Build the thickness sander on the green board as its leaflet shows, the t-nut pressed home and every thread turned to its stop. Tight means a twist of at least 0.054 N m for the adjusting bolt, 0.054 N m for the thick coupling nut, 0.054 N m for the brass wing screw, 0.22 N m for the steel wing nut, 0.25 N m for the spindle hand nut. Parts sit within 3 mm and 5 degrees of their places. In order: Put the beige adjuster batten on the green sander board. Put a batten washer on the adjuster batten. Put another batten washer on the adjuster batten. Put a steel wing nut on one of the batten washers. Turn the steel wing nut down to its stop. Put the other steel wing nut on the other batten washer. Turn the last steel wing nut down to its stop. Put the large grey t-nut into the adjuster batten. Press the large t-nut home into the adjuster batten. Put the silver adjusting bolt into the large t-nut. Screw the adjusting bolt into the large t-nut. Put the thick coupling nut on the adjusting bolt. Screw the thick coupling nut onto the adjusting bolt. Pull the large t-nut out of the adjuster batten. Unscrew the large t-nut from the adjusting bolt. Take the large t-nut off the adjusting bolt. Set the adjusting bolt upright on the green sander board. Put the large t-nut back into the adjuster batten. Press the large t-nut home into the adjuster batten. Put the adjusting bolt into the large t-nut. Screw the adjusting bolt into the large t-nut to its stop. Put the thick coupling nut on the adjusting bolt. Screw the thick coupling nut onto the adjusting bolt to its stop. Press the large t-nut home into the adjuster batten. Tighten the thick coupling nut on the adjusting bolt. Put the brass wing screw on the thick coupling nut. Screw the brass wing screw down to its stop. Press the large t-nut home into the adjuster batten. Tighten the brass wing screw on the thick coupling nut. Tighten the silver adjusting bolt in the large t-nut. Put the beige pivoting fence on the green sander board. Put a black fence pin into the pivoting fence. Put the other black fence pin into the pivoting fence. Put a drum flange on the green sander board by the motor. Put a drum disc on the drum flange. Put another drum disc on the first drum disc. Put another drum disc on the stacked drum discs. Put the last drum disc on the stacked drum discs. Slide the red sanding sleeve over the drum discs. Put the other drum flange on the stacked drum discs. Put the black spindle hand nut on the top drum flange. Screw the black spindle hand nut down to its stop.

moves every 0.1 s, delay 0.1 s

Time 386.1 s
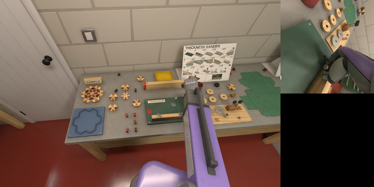C552 R581694359470586458594534503011t515526622i515569623m507535582r492530574l482532566e564637352

R501499499500500502500i500501500m500501503r500501503l500501503
Ri500499500
Rl500501502
Rm500500501
hold
R501500499500500504500t500504500i500498500l500500501
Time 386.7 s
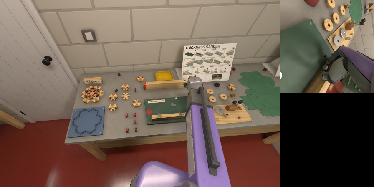C552 R581694359466584458592538503012t515526622i515569623m507536586r492531578l482533570e568636352

R502500499499500512500t500505500i500497500
R502500499499500514500t500505500i500496500
Rt500505500i500496500
Ri501495499
Rt500503499l501500500
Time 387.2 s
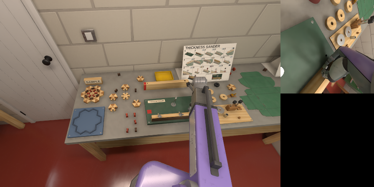C552 R581694359455578457586550502003t515532622i515565623m507536586r492531577l482532570e574635353

R499501499501500491500t501507497i501492498m500499497r499500498l501499498
R496500499502500473500t502511496i502487498m500498496r500499496l502499496
R493499498504500458500t502512496m500498496
R491499498505499453500t502512496m500498496r500499496l502500496
R491501498505499451500t502513495i502489497m500498496r500499496l501499496
